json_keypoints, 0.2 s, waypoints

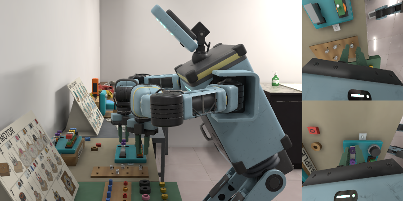R 444 -96 848, 1 0 -100, -98 -21 -1, 18. L 373 171 876, 0 0 -100, -89 46 0, 21. Base. Camera 446 1525 1297, -7 -98 -16, -100 7 2
{"right": {"points": [443.0, -96.0, 968.0, 462.5, -92.0, 848.2, 425.4, -99.9, 847.9]}, "left": {"points": [372.6, 171.0, 995.8, 354.9, 180.6, 875.8, 391.3, 161.8, 875.9]}, "base": [0.0, 0.0, 0.000]}

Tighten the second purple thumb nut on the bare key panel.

{"right": {"points": [442.3, -95.8, 968.0, 466.5, -90.7, 848.2, 419.7, -100.8, 847.9]}, "left": {"points": [372.4, 171.0, 996.0, 354.7, 180.6, 875.9, 391.2, 161.9, 876.0]}, "base": [0.0, 0.1, 0.000]}
